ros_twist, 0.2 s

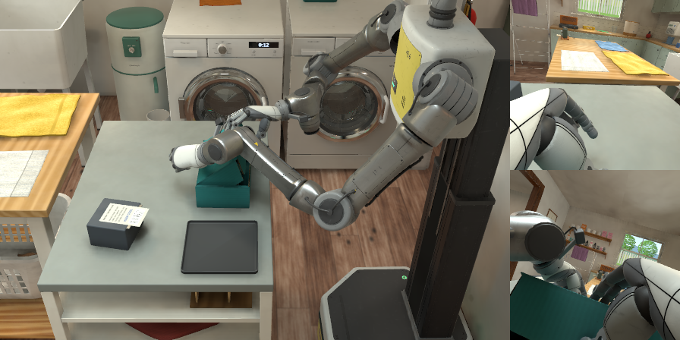R 575 -35 147, 56 37 -74, 80 -2 60, 44, tips 14 22 134, 25 81 135, 7 83 135, -11 93 131. L 735 -13 92, 5 -67 -74, -100 -7 0, 27, tips 14 -20 134, 16 -81 135, 7 -47 80, -11 -43 72. Base. Camera 565 1401 1084, -2 -81 -59, -100 2 0

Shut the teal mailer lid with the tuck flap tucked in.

right_twist: {linear: {x: -0.026, y: 0.005, z: -0.065}, angular: {x: -0.17, y: -0.60, z: -0.18}}
right_gripper: {position: 0.039}
right_thumb: {thumb_x: 0.004, thumb_y: 0.013, thumb_z: 0.003}
right_index: {index_x: 0.000, index_y: -0.012, index_z: -0.001}
right_middle: {middle_x: 0.000, middle_y: -0.013, middle_z: 0.000}
right_ring: {ring_x: 0.000, ring_y: 0.000, ring_z: 0.000}
left_twist: {linear: {x: 0.000, y: 0.000, z: 0.000}, angular: {x: 0.00, y: 0.00, z: 0.00}}
left_gripper: {position: 0.027}
left_thumb: {thumb_x: 0.000, thumb_y: 0.000, thumb_z: 0.000}
left_index: {index_x: 0.000, index_y: 0.000, index_z: 0.000}
left_middle: {middle_x: 0.000, middle_y: 0.000, middle_z: 0.000}
left_ring: {ring_x: 0.000, ring_y: 0.000, ring_z: 0.000}
cmd_vel: {linear: {x: 0.000, y: 0.000}, angular: {z: 0.00}}
